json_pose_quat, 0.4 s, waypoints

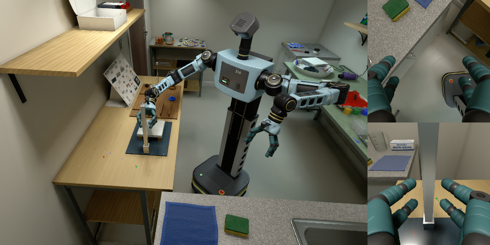R 666 -125 188, 68 67 -29, 70 -71 1, 36, tips 19 -26 131, 19 26 131, -19 26 131, -19 -26 131. L 402 390 240, 42 -4 -91, -9 -100 0, 99, tips 19 58 131, 19 -57 131, -19 -58 131, -19 58 131. Base. Camera 1132 662 886, -55 -58 -60, -74 67 4
{"right": {"position": [0.666, -0.125, 0.188], "rotation": [0.224, -0.741, -0.308, -0.553], "gripper": 0.036, "thumb": [0.019, -0.026, 0.131], "index": [0.019, 0.026, 0.131], "middle": [-0.019, 0.026, 0.131], "ring": [-0.019, -0.026, 0.131]}, "left": {"position": [0.402, 0.390, 0.240], "rotation": [0.008, 0.975, -0.044, 0.217], "gripper": 0.099, "thumb": [0.019, 0.058, 0.131], "index": [0.019, -0.057, 0.131], "middle": [-0.019, -0.058, 0.131], "ring": [-0.019, 0.058, 0.131]}, "base": [0.000, 0.000, 0.000]}

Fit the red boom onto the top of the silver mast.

{"right": {"position": [0.640, -0.150, 0.194], "rotation": [0.225, -0.741, -0.309, -0.553], "gripper": 0.017, "thumb": [0.019, -0.020, 0.131], "index": [0.019, 0.017, 0.130], "middle": [-0.019, 0.018, 0.130], "ring": [-0.019, -0.016, 0.130]}, "left": {"position": [0.401, 0.389, 0.240], "rotation": [0.008, 0.976, -0.045, 0.212], "gripper": 0.100, "index": [0.019, -0.058, 0.131]}, "base": [0.000, 0.000, 0.001]}
